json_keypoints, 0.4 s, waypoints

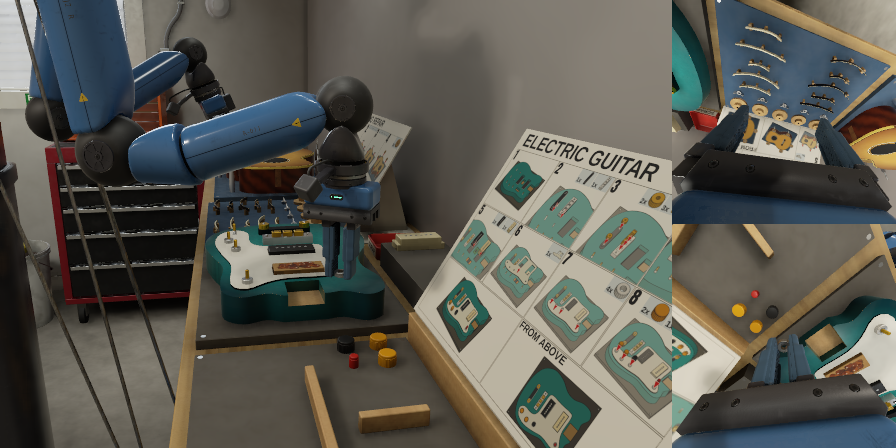R 402 -354 983, 0 1 -100, -79 62 1, 16. L 352 286 1065, 37 0 -93, 0 100 0, 94. Base. Camera 151 -1037 1260, 32 90 -28, 94 -33 1
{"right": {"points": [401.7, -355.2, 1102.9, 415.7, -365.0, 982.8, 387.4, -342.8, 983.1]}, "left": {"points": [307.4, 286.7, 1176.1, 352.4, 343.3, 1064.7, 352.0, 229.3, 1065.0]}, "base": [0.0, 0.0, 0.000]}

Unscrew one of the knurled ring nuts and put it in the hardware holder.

{"right": {"points": [424.6, -446.4, 1095.3, 426.9, -459.7, 975.2, 422.2, -432.3, 975.3]}, "base": [0.1, 0.2, 0.000]}
